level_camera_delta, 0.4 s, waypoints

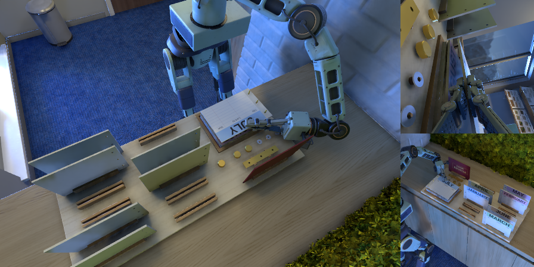R 192 616 384, -99 7 8, -8 -100 0, 3. Base. Camera 687, 2 87 49, 100 -3 0

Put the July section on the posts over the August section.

R500502500500500498515 B500500500
